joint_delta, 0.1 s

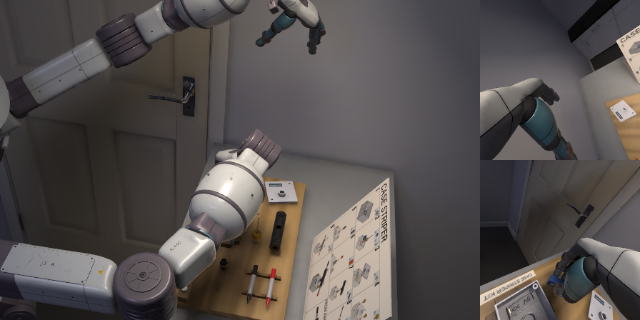R joints 127 25 -83 80 119 -74 -48, 774 59 105, -5 0 -100, -20 98 1, 12, tips 22 41 153, 34 73 154, 9 74 154. L joints 149 12 -67 37 53 -105 9, 940 195 477, -16 34 -93, -99 -4 16, 119, tips 21 14 152, 30 -130 154, 6 -130 154. Torso joints 293. Base. Camera 548 -1090 1157, 17 76 -63, 98 -17 6

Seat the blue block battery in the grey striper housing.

R532564458605420627763488t501516495i499493498m499493497 L499501500502500500501500t500500500 B500500500
